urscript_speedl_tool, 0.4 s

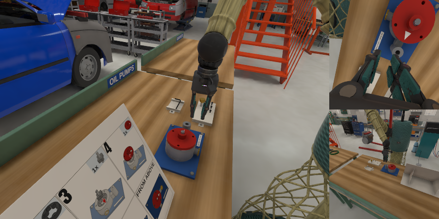R 154 353 542, 0 100 -1, -97 0 22, 25. Base. Camera 477, 4 55 84, 100 -8 0

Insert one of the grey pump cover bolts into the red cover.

speedl(in_tool([-0.251, -0.107, 0.057, 0.00, 0.01, -0.61]), a=5)
rq_move(197)
set_base([0.000, 0.000, 0.000])
